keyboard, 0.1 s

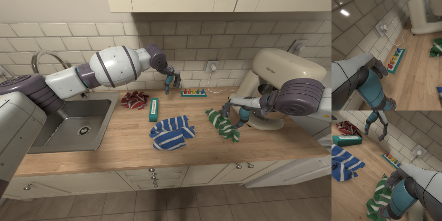R 323 419 356, -1 100 0, -26 0 97, 57, tips 21 19 154, 30 97 154, 6 96 154. L 40 401 602, 0 100 1, -64 1 -77, 76, tips 21 -10 153, 30 -106 155, 6 -106 154. Base. Head -5 45. Camera 1449, 0 71 71, 100 0 0

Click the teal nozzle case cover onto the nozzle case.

L> a11 s6 e3
